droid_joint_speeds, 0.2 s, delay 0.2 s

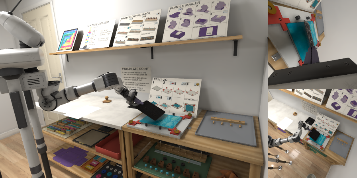R joints 25 105 -112 99 53 -109 39, 831 4 925, 46 -77 -43, 22 -37 90, 1. Torso joints 593. Base. Camera 294 -1058 1326, 40 89 -23, 90 -43 -7

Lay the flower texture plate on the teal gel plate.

[-0.03, -0.08, -0.08, 0.00, -0.07, 0.03, 0.06, 0.64, 0.000, 0.000, 0.000, 0.00]
